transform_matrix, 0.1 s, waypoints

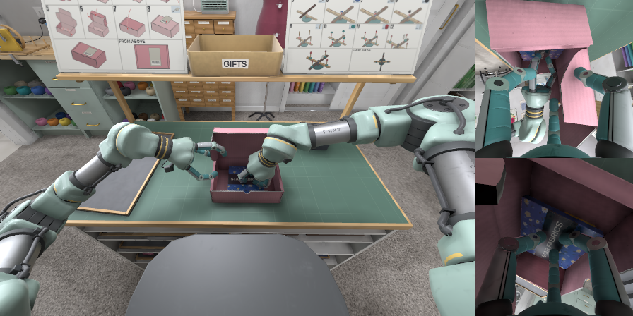R 484 -47 45, 25 24 -94, -96 19 -20, 26, tips 0 -23 146, 16 8 143, -20 11 146. L 487 72 134, 27 -77 -58, 84 48 -26, 68, tips 0 44 147, 35 -20 146, -35 -20 147. Base. Head 0 46. Camera 103 3 545, 69 0 -72, 0 -100 0
right matrix: -0.130 -0.960 0.249 0.484 -0.950 0.193 0.245 -0.047 -0.283 -0.205 -0.937 0.045; gripper: 0.026; thumb: 0.000 -0.023 0.146; index: 0.016 0.008 0.143; middle: -0.020 0.011 0.146
left matrix: -0.477 0.838 0.266 0.487 0.417 0.482 -0.771 0.072 -0.773 -0.257 -0.579 0.134; gripper: 0.068; thumb: 0.000 0.044 0.147; index: 0.035 -0.020 0.146; middle: -0.035 -0.020 0.147
base: 0.000 0.000 0.000
head: 0.001 0.803

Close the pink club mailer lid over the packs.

right matrix: -0.138 -0.961 0.240 0.483 -0.950 0.197 0.241 -0.051 -0.279 -0.194 -0.940 0.029; gripper: 0.058; index: 0.056 0.030 0.150; middle: -0.019 0.011 0.146
left matrix: -0.490 0.787 0.376 0.507 0.371 0.578 -0.727 0.032 -0.789 -0.217 -0.575 0.134; gripper: 0.063; thumb: 0.000 0.037 0.146
base: -0.001 0.000 0.000
